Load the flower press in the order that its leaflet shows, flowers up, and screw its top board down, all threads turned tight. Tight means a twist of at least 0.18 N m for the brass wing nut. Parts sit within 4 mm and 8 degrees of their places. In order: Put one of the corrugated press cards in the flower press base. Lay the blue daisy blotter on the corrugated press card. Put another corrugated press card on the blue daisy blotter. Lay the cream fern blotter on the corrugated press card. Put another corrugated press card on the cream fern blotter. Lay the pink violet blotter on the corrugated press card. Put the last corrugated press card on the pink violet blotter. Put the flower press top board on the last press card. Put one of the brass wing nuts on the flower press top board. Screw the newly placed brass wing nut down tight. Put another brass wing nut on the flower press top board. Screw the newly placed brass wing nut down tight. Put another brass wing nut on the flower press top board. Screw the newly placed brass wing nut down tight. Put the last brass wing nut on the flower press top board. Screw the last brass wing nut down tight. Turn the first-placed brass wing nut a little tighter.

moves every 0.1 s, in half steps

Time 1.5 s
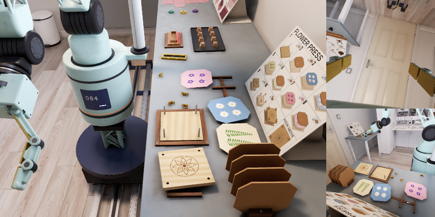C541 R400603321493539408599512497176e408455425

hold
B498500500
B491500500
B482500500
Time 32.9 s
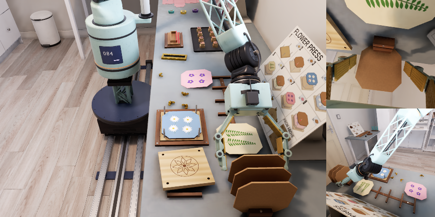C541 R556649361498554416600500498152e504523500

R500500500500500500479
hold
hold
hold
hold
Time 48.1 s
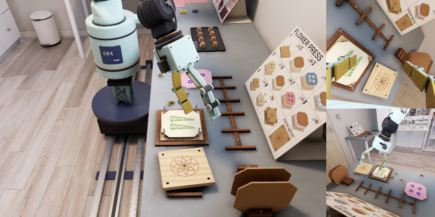C541 R524636405537584461543447427152e459478511

R534488465471484520500
R536488464471486520500
R535490462471486520500
R537492462474486522500
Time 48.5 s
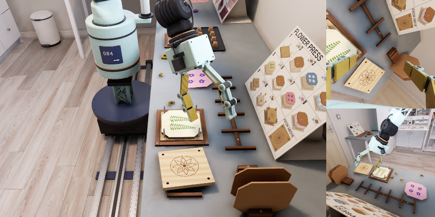C541 R531634397530580449560442445152e467480512

R537494460474486524500
R539494459475488526500
R538498458475488526500
R539502459477488527500
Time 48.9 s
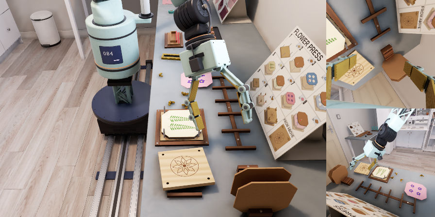C541 R538634389522575438576446462152e476484512

R538500456477488527500
R536504458479488529500
R534504456477488529500
R532508459480488531500
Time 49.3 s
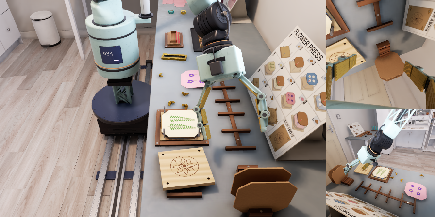C541 R544635381515571431587458476152e485492510

R532510459480488531500
R530512459480488531500
R530512457480488531500
R525514454482490530500
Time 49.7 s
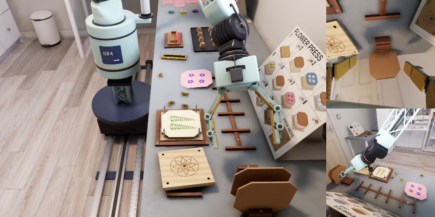C541 R552638371505563423598481490152e495503507

R524516456482490530500
R521514463483490526500
R514512471486492519500
R508508480490496512500
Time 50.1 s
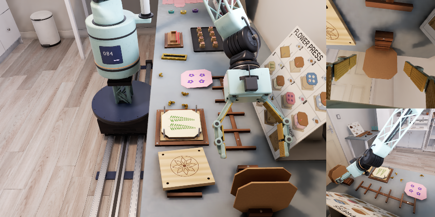C541 R555640364499556417600498498152e501513504

R506506489493498507500
hold
R500502498
hold
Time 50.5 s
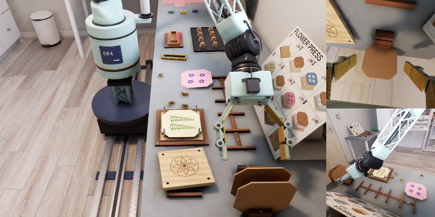C541 R556641363498555416600500498152e503516503

hold
R500512482
R501524463
R501532453
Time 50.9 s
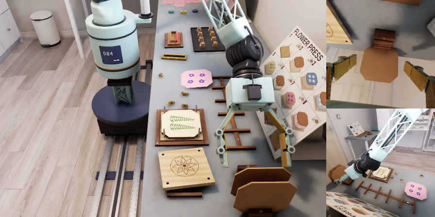C541 R556645358498555417600500498152e503519501

R499526457498498500500
R499520464
R499518474
R501508484
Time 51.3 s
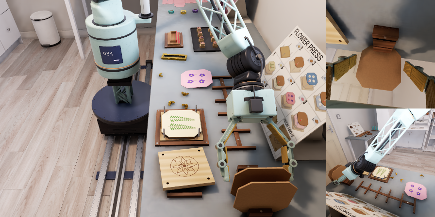C541 R556649352498555416600501498152e503527496

R500504492
hold
R500502500
hold
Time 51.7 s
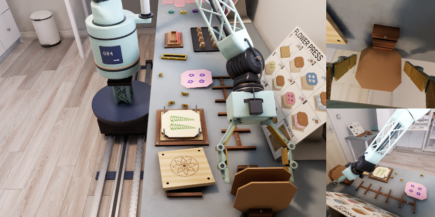C541 R556649351499554416600500499152e503528495

R500500500500500500479
hold
hold
hold
hold
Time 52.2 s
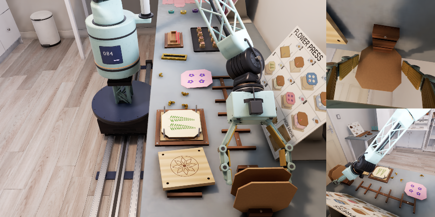C541 R556649351499554416600500499139e503528495

hold
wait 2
R498478502500500498490
R497456505499500494500
R492446512503502487500
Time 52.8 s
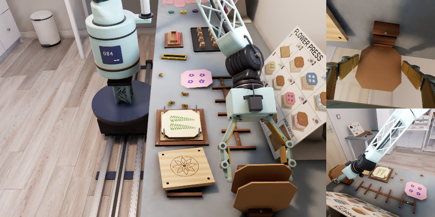C541 R555644351500553415600498499139e502525496

R486452519510506480500
R478462531513508473500
R473472538514510469500
R469480539516510466500
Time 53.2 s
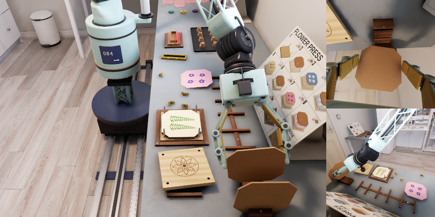C541 R552636357506558419597479492138e495511500

R470484541518510468500
R468488543520510469500
R468492545520510469500
R466494546522512469500
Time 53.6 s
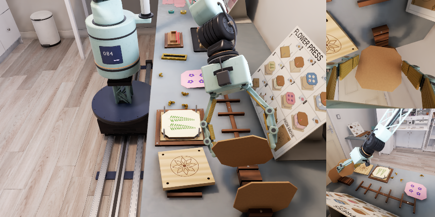C541 R545633366515564425589458481138e486499504

R466496546523512471500
R466498546525510472500
R466498546525510471500
R465502548525512472500
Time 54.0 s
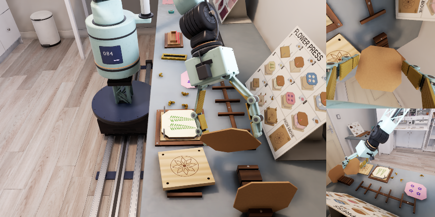C541 R539631375523571434575444466138e477490506

R465504550525512472500
R467506550527512474500
R463508550527512474500
R465510550528512476500
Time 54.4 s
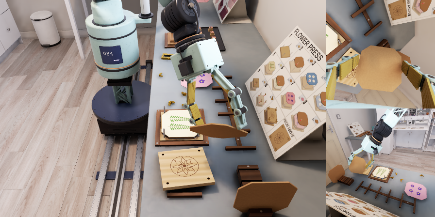C541 R533630385532576444559438448138e468484508

R465510550531512480500
R464514552533514481500
R467510548532516479500
R468510545533514481500
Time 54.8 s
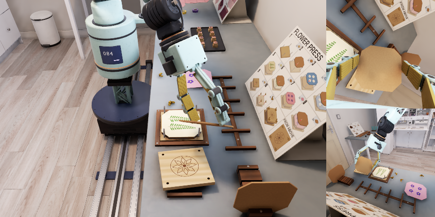C541 R526632395538581456542442430138e460480509

R470510543533514483500
R470512543534514485500
R471510540532514485500
R471512540532514487500
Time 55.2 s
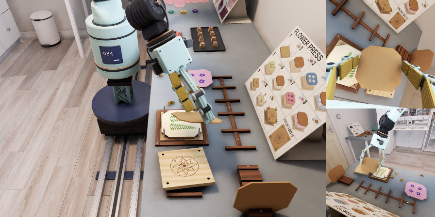C541 R520633403543585469529454416138e454478508

R471514540534514487500
R473518538534516489500
R475520538534516489500
R477522535534516489500
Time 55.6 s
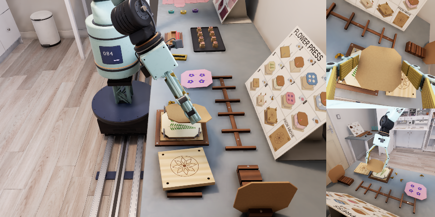C541 R514637413548586485512476404138e449480505

R474524534532514487500
R481524526528512488500
R486522519523510491500
R492514512515506495500
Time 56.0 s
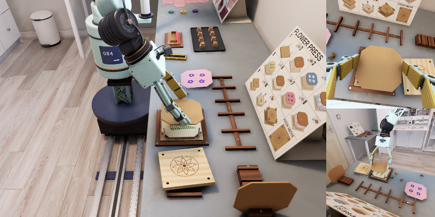C541 R510641418553585495501494400138e444484499

R495508507510502498500
hold
hold
hold
